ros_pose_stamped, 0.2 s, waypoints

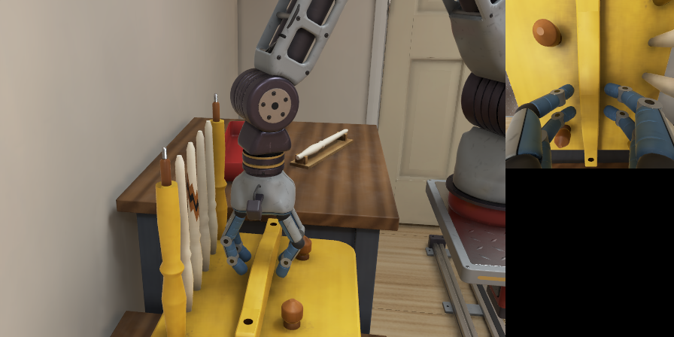R 707 227 773, 0 0 -100, 100 0 0, 42, tips 18 -29 146, 18 29 147, -18 29 146, -18 -29 146. Base. Camera 619 913 1191, 14 -92 -36, -99 -15 0
pose: {position: {x: 0.7066, y: 0.2269, z: 0.7726}, orientation: {x: -0.707, y: -0.707, z: 0.001, w: 0.002}}
gripper: {position: 0.0419}
thumb: {thumb_x: 0.0182, thumb_y: -0.0292, thumb_z: 0.1465}
index: {index_x: 0.0184, index_y: 0.0287, index_z: 0.1468}
middle: {middle_x: -0.0184, middle_y: 0.0287, middle_z: 0.1463}
ring: {ring_x: -0.0184, ring_y: -0.0291, ring_z: 0.1462}
base: {forward: 0.0000, left: 0.0000, turn_left: 0.000}

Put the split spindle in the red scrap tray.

pose: {position: {x: 0.7068, y: 0.2276, z: 0.7956}, orientation: {x: -0.716, y: -0.698, z: -0.015, w: 0.000}}
gripper: {position: 0.0325}
thumb: {thumb_x: 0.0182, thumb_y: -0.0242, thumb_z: 0.1465}
index: {index_x: 0.0184, index_y: 0.0236, index_z: 0.1468}
middle: {middle_x: -0.0184, middle_y: 0.0247, middle_z: 0.1463}
ring: {ring_x: -0.0184, ring_y: -0.0251, ring_z: 0.1462}
base: {forward: 0.0000, left: 0.0002, turn_left: 0.000}
